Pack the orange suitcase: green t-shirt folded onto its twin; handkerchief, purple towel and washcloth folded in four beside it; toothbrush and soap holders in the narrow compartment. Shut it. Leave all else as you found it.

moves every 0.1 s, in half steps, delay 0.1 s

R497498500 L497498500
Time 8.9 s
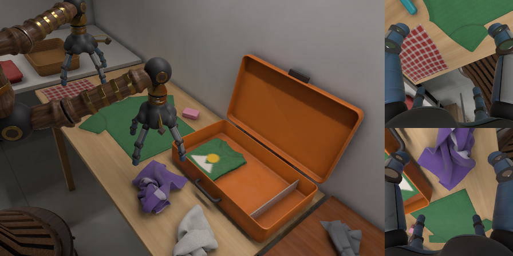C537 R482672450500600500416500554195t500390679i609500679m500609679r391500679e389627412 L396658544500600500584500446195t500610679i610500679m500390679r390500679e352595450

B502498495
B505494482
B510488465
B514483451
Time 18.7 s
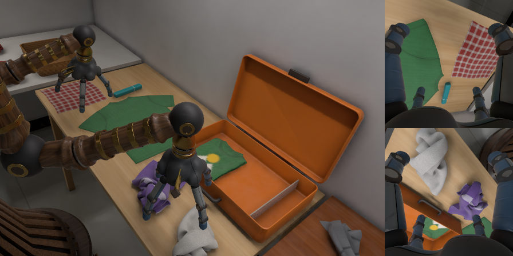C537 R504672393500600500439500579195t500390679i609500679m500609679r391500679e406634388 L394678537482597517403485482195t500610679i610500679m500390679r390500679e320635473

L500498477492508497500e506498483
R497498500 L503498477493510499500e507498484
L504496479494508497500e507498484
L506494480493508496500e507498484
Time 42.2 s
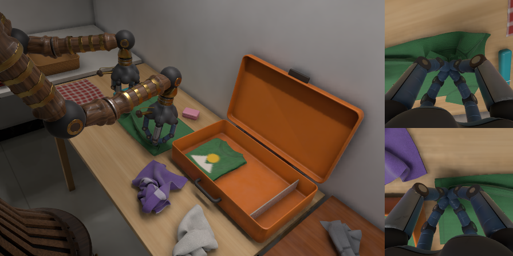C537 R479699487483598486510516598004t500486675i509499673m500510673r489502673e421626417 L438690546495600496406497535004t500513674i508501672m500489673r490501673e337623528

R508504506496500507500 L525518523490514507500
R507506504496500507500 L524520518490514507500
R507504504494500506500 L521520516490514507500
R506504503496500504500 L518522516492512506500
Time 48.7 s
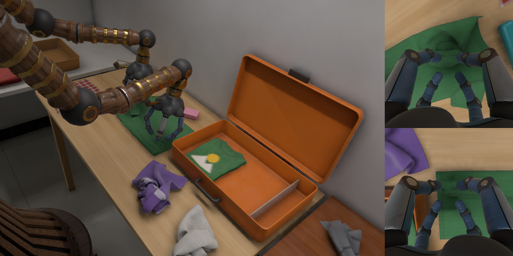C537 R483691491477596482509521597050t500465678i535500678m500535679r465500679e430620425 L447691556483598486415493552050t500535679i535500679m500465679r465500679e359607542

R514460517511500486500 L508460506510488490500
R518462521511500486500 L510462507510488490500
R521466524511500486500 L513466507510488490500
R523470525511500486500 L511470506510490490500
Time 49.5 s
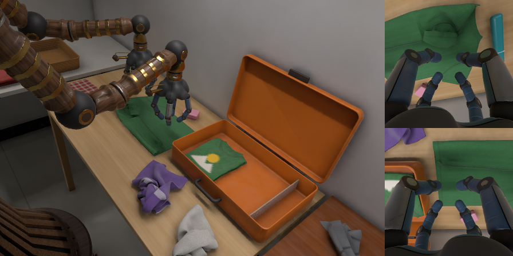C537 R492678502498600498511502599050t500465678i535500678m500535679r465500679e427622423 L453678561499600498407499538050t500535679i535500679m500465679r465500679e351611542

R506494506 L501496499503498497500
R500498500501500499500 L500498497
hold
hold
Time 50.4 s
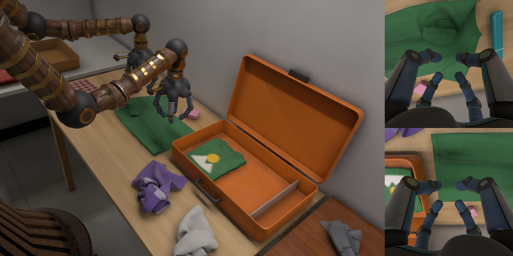C537 R494677504500600500511500599046t500467678i533500678m500533679r467500679e427622424 L455677562500600500407500537046t500532679i533500679m500467679r467500679e351610542

R527484516497500497500t500504500i496500500m500496500r505500500 L541482527500512500500t500497500m500504500r504500500
R535478518497500497500t500501500i497500499m500497499r503500499 L551480534500514500500t500496498i493500497m500506498r506500497
R538476521497500497500t500508497i487500495m500487494r513500495 L557476537501514499500t500499500i499500500m500501500r501500500
R538476521497500497500t500499500i500500501m500499500r501500500 L559474537501514499500t500497499i497500499m500503499r504500499
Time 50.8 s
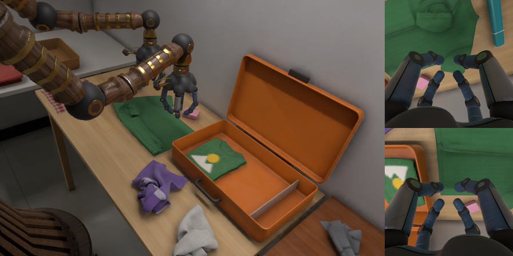C537 R501673508501600497511502599037t500471678i529500678m500527678r472500678e432618429 L465673568499600500411499546035t500527678i526500678m500472678r474500678e361602547

R538476521496500496500t500505498i493500497m500493497r507500497 L559474537500516497500t500494498i493500497m500508497r508500497
R537476520496500496500t500498502i504500503m500506503r495500503 L557474537500516497500t500501501i502500501m500500501r499500501
R534476520497500497500t500502499i497500499m500498499r502500499 L552476535501514499500
R530480516499500496500t500506497i491500496m500492496r509500496 L542478528501512499500
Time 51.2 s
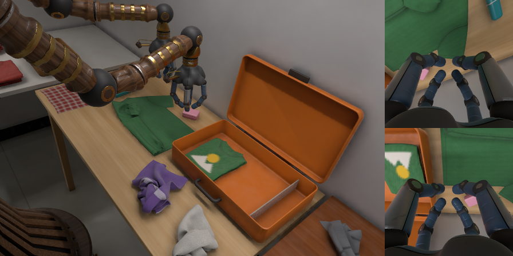C537 R510669513503600494511506599030t500474678i525500677m500524677r476500677e440610436 L478668577499600499417500556030t500525678i524500677m500475677r476500677e376589549

R521484510t500499501i503500501m500504501r497500501 L531484520501508499500
R511490506m500507503r494500503 L517490511501504499500
L506492503
hold
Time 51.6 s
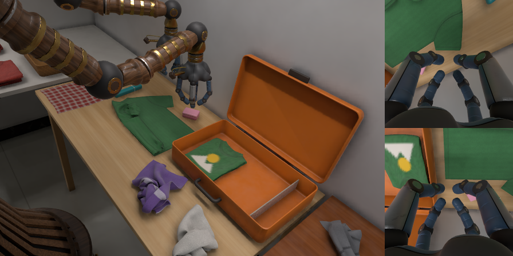C537 R515666515505600493511506599033t500473678i526500678m500526678r474500678e443606439 L485666581499600499420500560036t500528679i528500679m500473679r473500679e386579548

L496498499501500499500
hold
R500502497 L497500497
R500512497e506502508 L499510496e513500496
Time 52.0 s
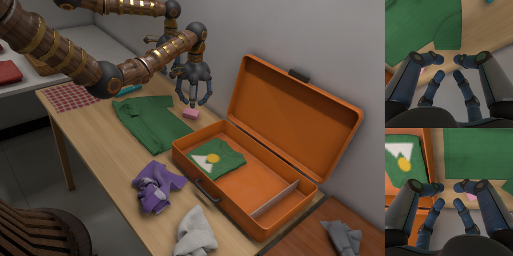C537 R514666515505600493511506599036t500473679i528500678m500528679r473500679e443606439 L485666582500600500420500560036t500528679i528500679m500473679r473500679e386580548

R499524499e506518508 L497524497e511516497
R497538497e506530508 L496538499e514528494
R499548499e504532507 L497548497e517530489
R499544499e507530507 L497544497e516530490
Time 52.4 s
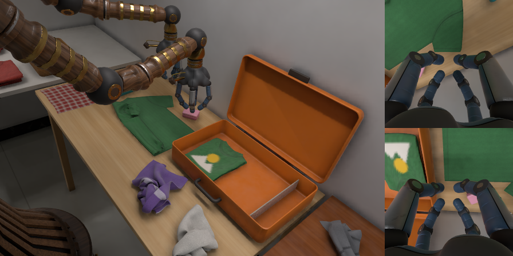C537 R515674515505600493512506599036t500473679i528500678m500528679r473500679e443611440 L485673581500600500420500560036t500528679i528500679m500473679r473500679e386584548

R497536497e507530507 L497536497e513530493
R497534497e507530507 L497532497e513528496
R497536497e507530507 L497534497e514528494
R500536497e507530507 L499534499e514530494
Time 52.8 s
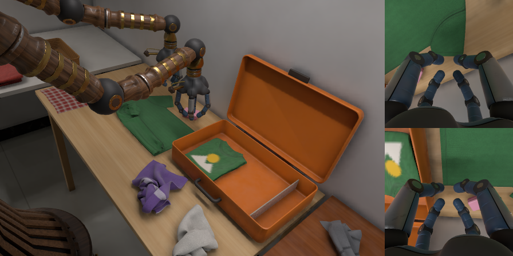C537 R514683515505600493511506599036t500473679i528500678m500528679r473500679e443620440 L485682581500600500420500560036t500528679i528500679m500473679r473500679e387593548

R500538497e506532508 L497536497e513532493
R499538499e506530508 L497536497e513532493
R497536500e507530507 L497536497e513530493
R499534499e507530507 L497536497e514530494
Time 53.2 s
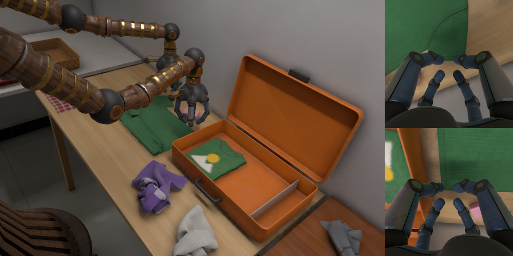C537 R514692515505600493511506599036t500473679i528500678m500528679r473500679e443629440 L485691581500600500420500560036t500528679i528500679m500473679r473500679e387602548

R499530496e507530507 L496530499e511530497
R497518497e507522507 L496516499e510522499
Re507506507 L497504497e511504497
R499498499
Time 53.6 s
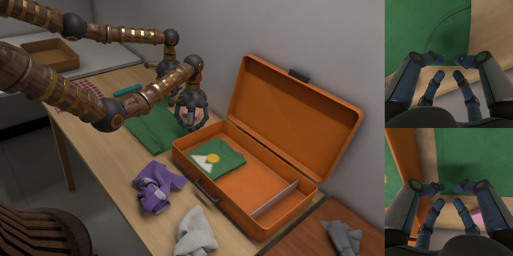C537 R514698515505600493511506599036t500473679i528500678m500528679r473500679e443637440 L485697582500600500420500560036t500528679i528500679m500473679r473500679e386610548

hold
hold
hold
R500508497 L497508497
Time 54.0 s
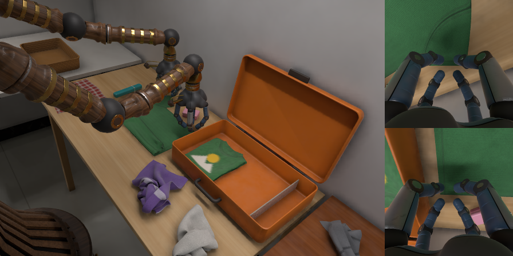C537 R514697515505600493511506599036t500473679i528500678m500528679r473500679e443637440 L485697581500600500420500560036t500528679i528500679m500473679r473500679e386610548

R500516497 L497516497
R499522499 L497524497
R500526500 L497528500
R501524499 L496526499
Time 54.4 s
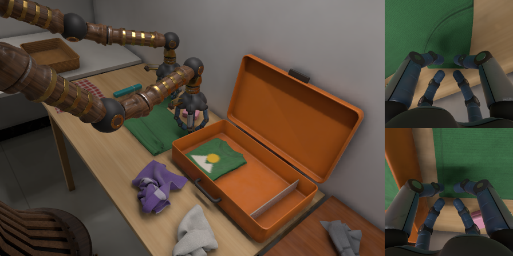C537 R515702515505600493512506599036t500473679i528500678m500528679r473500679e443637440 L485702581500600500420500560036t500528679i528500679m500473679r473500679e388610547

R500518497 L497518497
L497508497
R497502497 L496500499
hold
